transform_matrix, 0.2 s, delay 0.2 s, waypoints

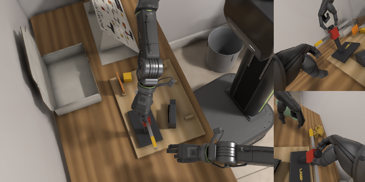R 583 54 210, -2 -3 -100, 78 63 -3, 31, tips 12 18 104, 21 61 105, 5 61 105, -8 34 50, -18 33 46. L 542 214 149, 15 -36 -92, -84 45 -31, 52, tips 13 -7 104, 20 -71 105, 5 -72 105, -9 -34 55, -18 -33 50. Base. Camera 769 477 1289, -17 -43 -89, -87 49 -7
right matrix: -0.630 0.776 -0.019 0.583 0.776 0.630 -0.026 0.054 -0.009 -0.031 -0.999 0.210; gripper: 0.031; thumb: 0.012 0.018 0.104; index: 0.021 0.061 0.105; middle: 0.005 0.061 0.105; ring: -0.008 0.034 0.050; little: -0.018 0.033 0.046
left matrix: -0.526 -0.837 0.150 0.542 -0.818 0.450 -0.357 0.214 0.232 -0.311 -0.922 0.149; gripper: 0.052; thumb: 0.013 -0.007 0.104; index: 0.020 -0.071 0.105; middle: 0.005 -0.072 0.105; ring: -0.009 -0.034 0.055; little: -0.018 -0.033 0.050
base: 0.000 0.000 0.000

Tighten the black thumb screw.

right matrix: -0.991 -0.134 0.001 0.587 -0.134 0.991 -0.008 0.053 0.001 -0.008 -1.000 0.211; gripper: 0.021; thumb: 0.013 0.022 0.104; index: 0.020 0.056 0.105; middle: 0.005 0.057 0.106; ring: -0.008 0.034 0.056; little: -0.017 0.033 0.050
left matrix: -0.523 -0.840 0.147 0.542 -0.820 0.448 -0.355 0.215 0.232 -0.306 -0.923 0.148; index: 0.020 -0.072 0.105; little: -0.017 -0.033 0.049
base: 0.000 0.000 -0.001
